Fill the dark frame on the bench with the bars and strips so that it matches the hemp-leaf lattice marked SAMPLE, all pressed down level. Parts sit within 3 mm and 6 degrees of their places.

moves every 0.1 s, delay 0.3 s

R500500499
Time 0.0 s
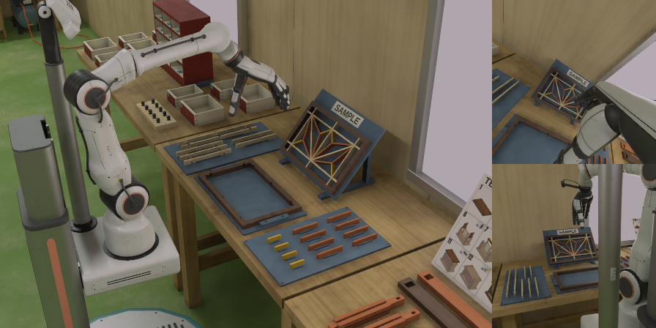C531 R505731727501600500593499537136t521485675i530648677m506649678r482650673l460647646e394681649

hold
Ri501500500m501500500r500485502l500497502
Ri503500500m502500500r501441491l502469509
Ri503500500m503500500r502417458l509424494
Rr503431425l510415454
Rr502470436l506447436
Rl501486452
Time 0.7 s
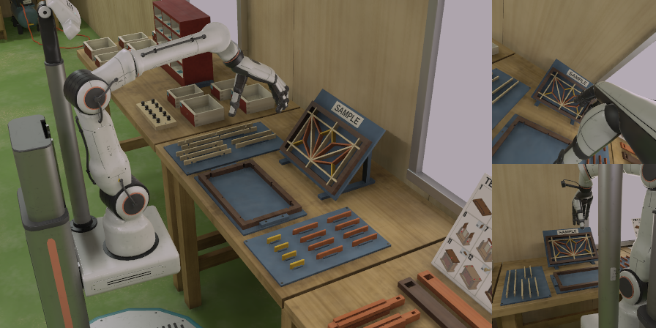C531 R505731727500600500593499537136t521485675i532648677m507649678r483606670l462625654e394681649

Rr501500492l500500482
Rr501500497l501500496
Rl501500497 B499495500
B497483500
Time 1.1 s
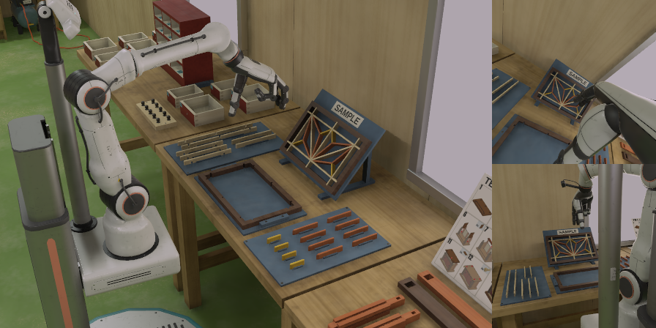C531 R505731727501600500593499537136t521484675i533648677m509649678r485557597l469554593e394681649

Rl501501498 B495467500
Rl501501498 B494455500
B493450500
B493452500
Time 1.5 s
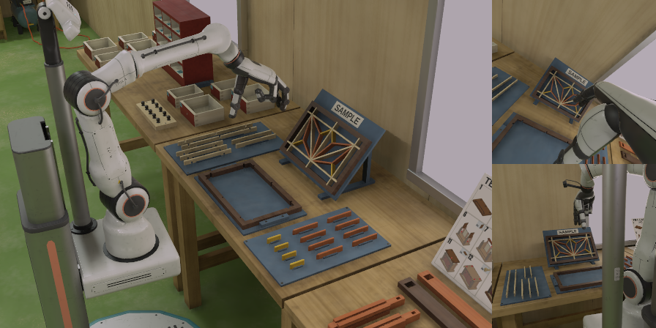C531 R506731722501600500593499537136t521484675i533648677m509649678r486557594l470554587e394681646

Ri501500500l500501499 B493458499
B495471499
hold
hold
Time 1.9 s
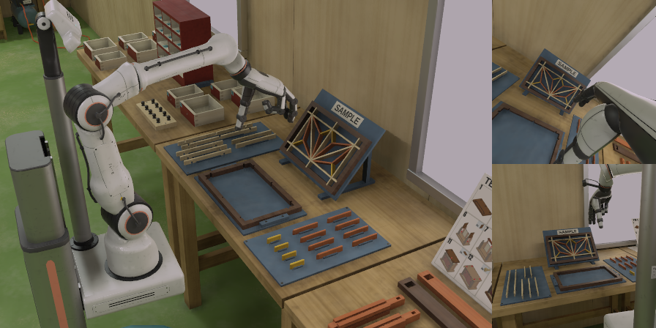C531 R510731703500600500593499537136t521484675i533648677m509649678r486557594l470555585e399681626

hold
R500499500
hold
hold
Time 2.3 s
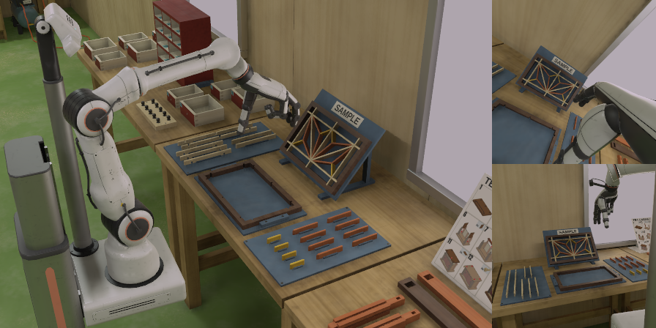C531 R512731696500600501593499537136t521484675i534648677m509649678r486557594l470556585e400681618

hold
R497502506500497500500t500503501i500494501m500497500
R493505514500494500500t500508501i500489501m500492500
R489509523500491499500t500512501i500486500m500488500
R485512531501488499500t500512500i500489500m500488500
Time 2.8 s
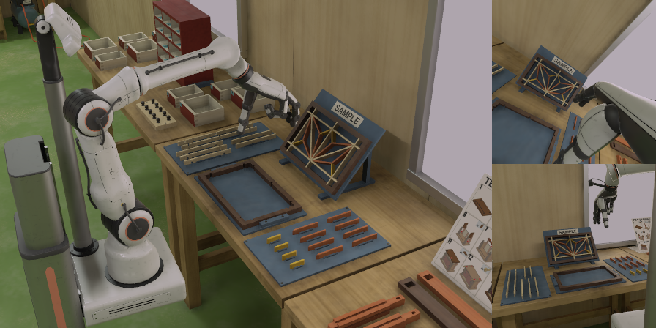C531 R512731696501600500593499537136t521484675i534648677m509649678r486557594l470556585e401681619

R480515541501484499500t500511500i500489500m500488500
R477518549501480499500t500512500i500487500m500488500
R475520553502479500500t500513500i500488500m500488500
R476520552503479500500t500512500i500488500m500488500
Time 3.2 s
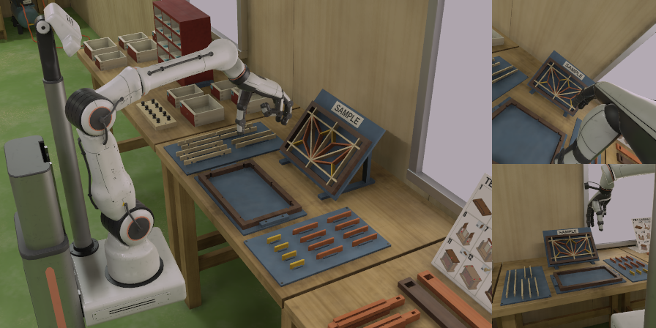C531 R507735706501600500587499549116t522497677i534633678m509637678r486557594l470556585e403681619

R475519551503479500500t500511500i500488500m500488500
R475520551503479500500t500510500i500488500m500488500
R476520552503479500500t500510500i500488500m500488500
R476519551504480500500t500510500i500488500m500488500
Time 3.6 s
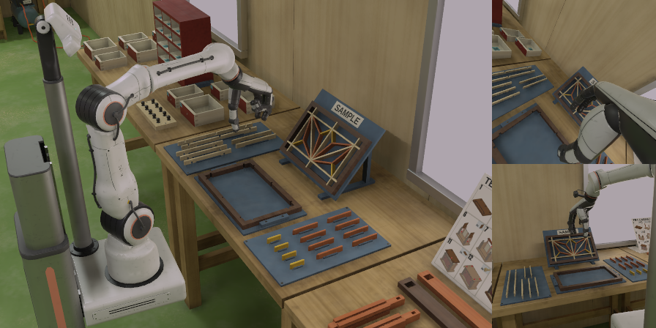C531 R497743729502600501568498573086t521512677i534617678m509621678r486557594l470556585e409680623

R476520552504480500500t500509500i500488500m500488500
R476520552504479501500t500510500i500488500m500488500
R476521552504479501500t500510500i500487500m500488500
R476521551504480501500t500510500i500493500m500488500
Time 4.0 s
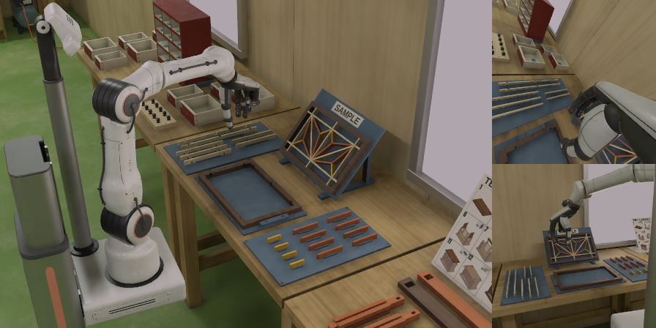C531 R488751749503600502545497589061t521523677i534603678m509608678r486557594l470556585e417680634

R477521550503480501500t500511500i500494500m500489500
R477521551503480501500t500511500m500494500
R476522552504479501500t500500499m500499500
R477523550504480501500t500507498i499495498m500495498r500500498l500500498
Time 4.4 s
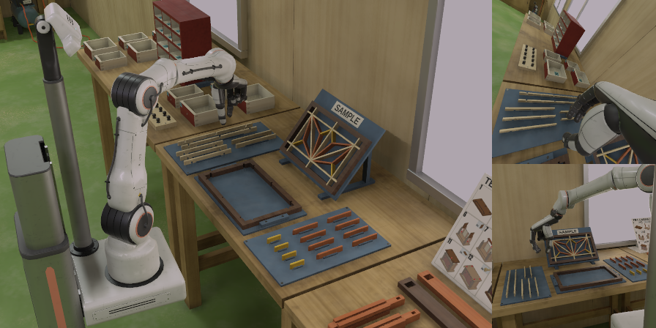C531 R476761775501600505511495599030t522537677i534586678m509590678r486557594l470556585e426683650

R477526551504480502500t500502500i500499500m500499500r499500500l500499500
R478527548504481502500l500500501
R482525539503485501500t500501501i500502501r500500501l500500501
R487521529503488501500t500505499i499498499m500498499r500500499l501500499
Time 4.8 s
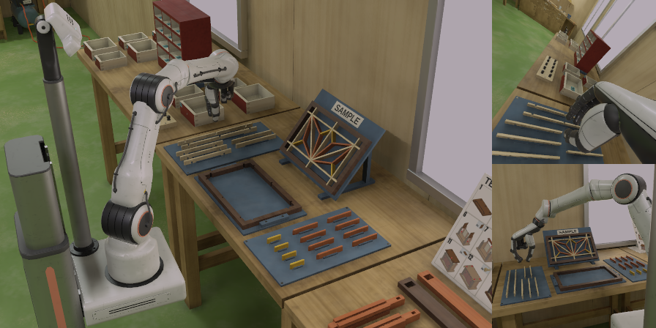C531 R465771798499600507480493598017t522544676i534582678m509584678r486557594l470556584e434693670

R491517519503492501500t501513496i499493497m500494497r500500496l501500496
R496513510502496501500t500501500i500501500m500501500r500501500l501500500
R498508504r500500502
R500504501l500500502
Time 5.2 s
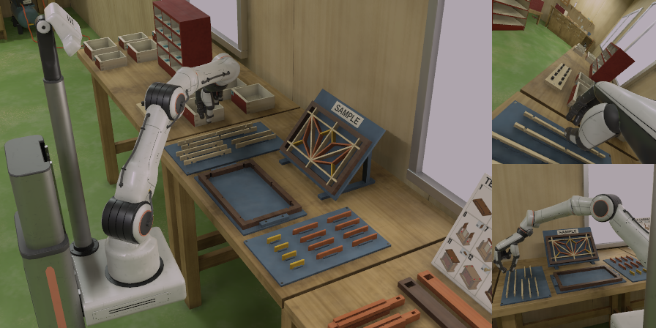C531 R458781814497600508459492591013t522548676i534583678m509583678r486557594l469555585e439709688

R500501499
R500500499
hold
hold
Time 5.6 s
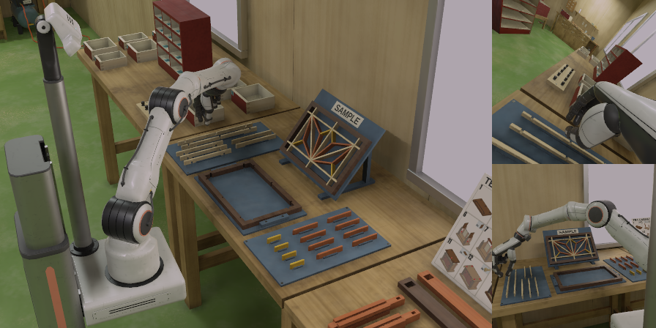C531 R456787819495600509454490588011t522551676i533583678m509583678r486557594l470555584e440713692

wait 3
R499498498
R499497497
R499497498
hold
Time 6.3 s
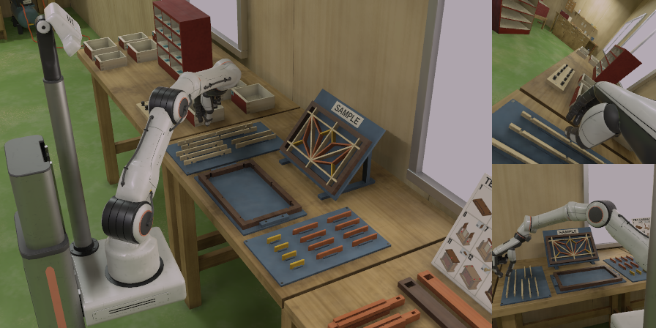C531 R456788819495599509454490588011t522550676i533583678m509583678r486557594l470555585e440713692

hold
hold
R506503497501500500500
R511508497
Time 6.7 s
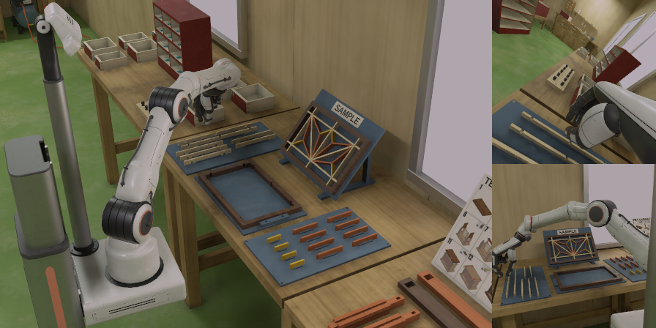C531 R456787819495599509454490588011t522550676i533583678m509583678r486557594l470555585e440712691

R511517497
R506523498
R503523498
R501519499
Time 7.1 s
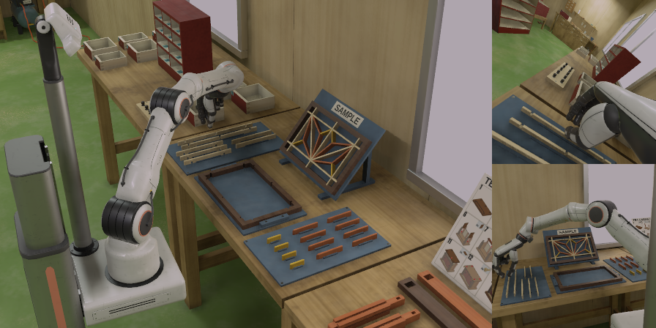C531 R459790818495599510454489588011t522550676i533583678m509583678r486557594l470555585e441713691

R500512499
R499506498
R499501499501500500500
R500500499
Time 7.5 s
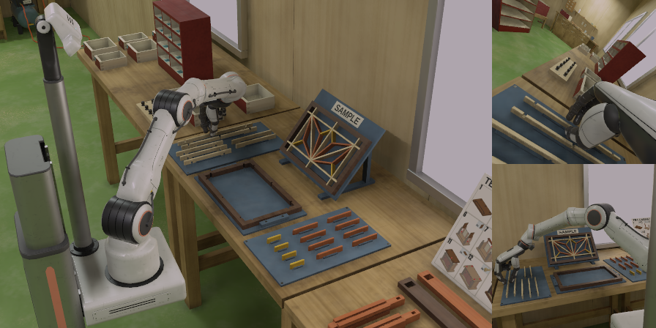C531 R461800818495599510454489588011t522550676i533583678m509583678r486557594l470555585e443716693

hold
hold
hold
Rt500504500i500495500m500495500
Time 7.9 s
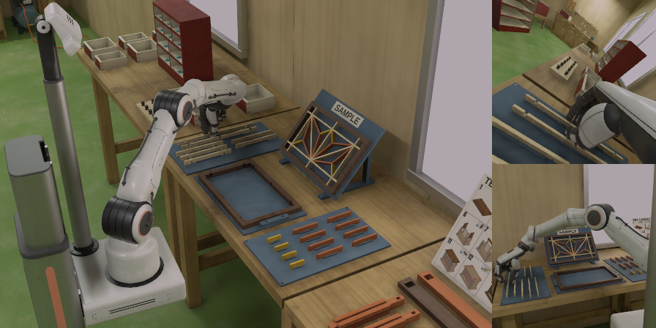C531 R461801818495599510454488588011t522550676i533583678m509583678r486557594l470555585e443716693

R499498499
Rt500504500i500495500m500495500
Rt500504500i500495500m500495500
Rt500499500i500499500m500495500
Rt500506498i499497498m500498498r500500499
Rt502518493i498492496m499493495r500501496l500501497
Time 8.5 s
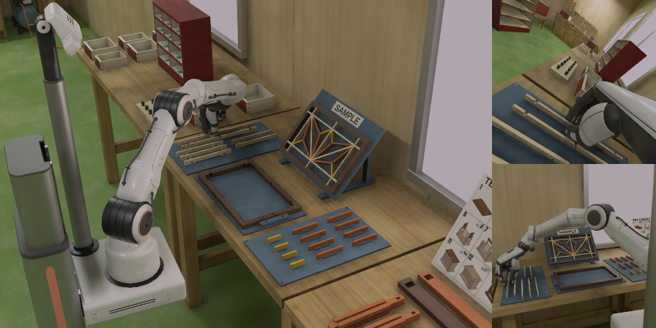C531 R461801818495599510454488588005t522553676i534579678m509579678r486557594l470555585e443716693

Rt503529489i497487495m499488493r500500496l501501496
Rt503529488i497486495m499486493r500500496
Rr500500496l501501496
R500498499t503527489i497485494r500500496
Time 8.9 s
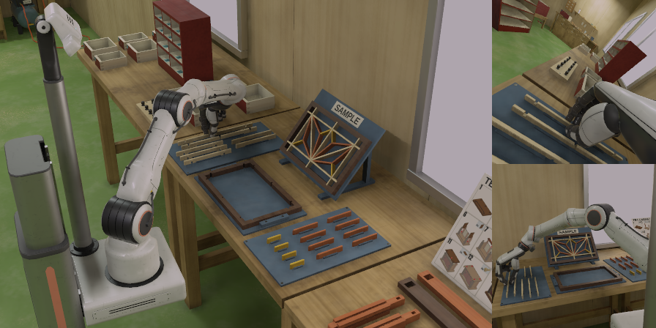C531 R460801818495599510454488588002t522554676i533577678m509578678r486557593l470556584e443716693

R500496499r500501496l501501497
R500491498r500501496l500501497
R500485498
R500477495500501500500r500501496l500501497
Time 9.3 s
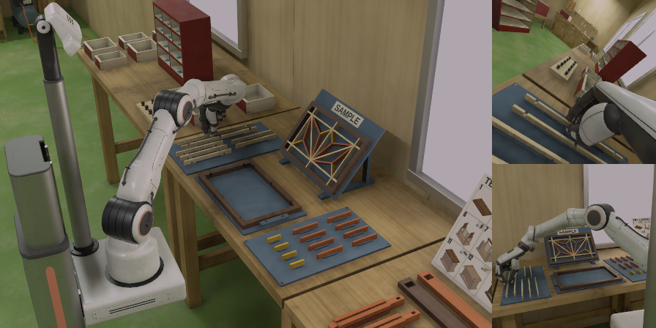C531 R461801818495599510454488588000t522556676i534577678m509578678r486557587l470557578e443716693

R500469489500504500500
R503468477500510500500r499501497l500501497
R507475464500516500500
R511481454499520500500r499502499
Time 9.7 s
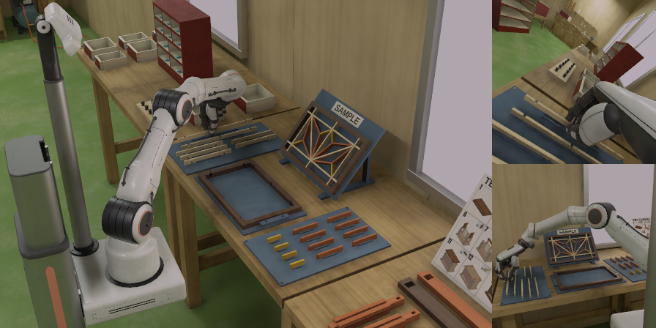C531 R461795817495599510454488588000t522556676i534577678m509577678r486558583l469558575e443714692

R514486448499523500500
R517489443499526500500
R520492441499527500500r500502499
R522495443499527500500
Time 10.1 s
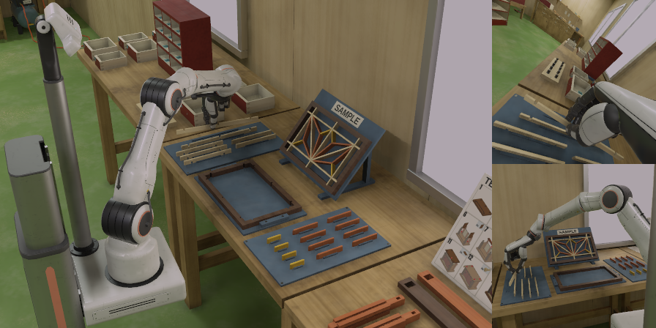C531 R464785804497599512475488596000t522556676i534577678m509577678r486559580l469559572e437697676

R523498447498526500500
R523499452498523500500
R523500458498521500500
R522500462498519500500
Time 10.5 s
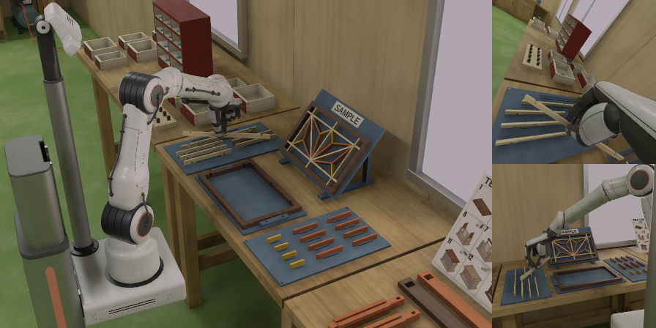C531 R473781779500599513516487598000t522556676i534577678m509577678r486561580l469559572e427684653

R522501465498518499500
R523502466498518499500
R524502466498518500500
R526503466498519500500
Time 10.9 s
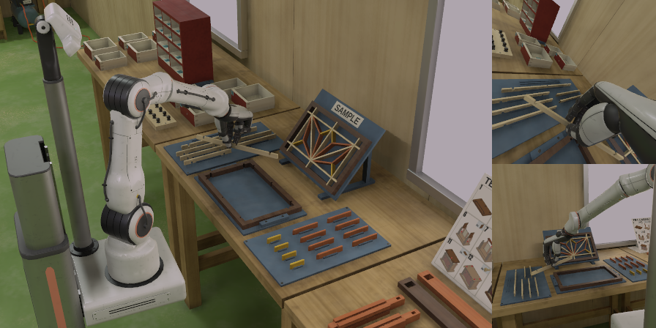C531 R483781760502599513547487587000t522556676i534577678m509577678r486561579l469559572e421681640

R530505463499521499500
R532508463499521499500
R530511467498519499500
R524514476498515499500
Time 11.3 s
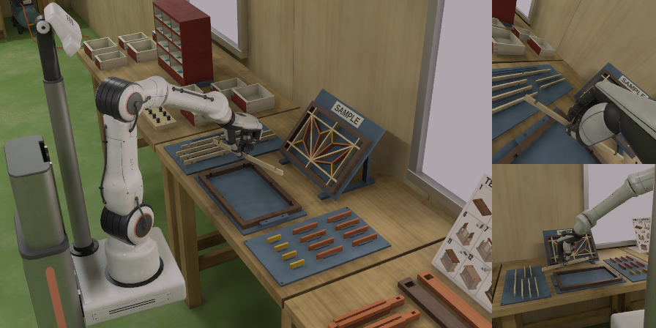C531 R493783745505599511570489571000t522556676i534577678m509577678r486561579l469559572e418680634

R516514485499510499500
R509511492499505499500
R504507496
R502504498499501499500
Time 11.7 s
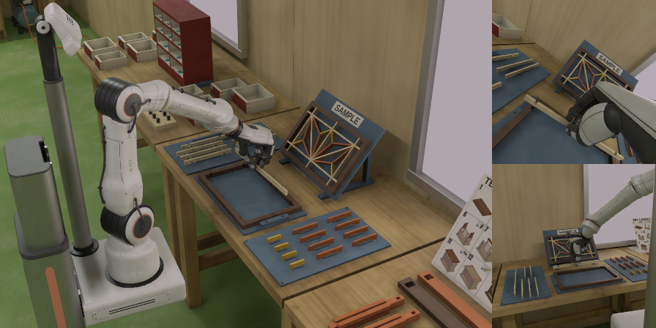C531 R504787733507599510585489551000t522556676i534577678m509577678r486561579l469559572e418680634

R501501499
hold
R500500499
hold
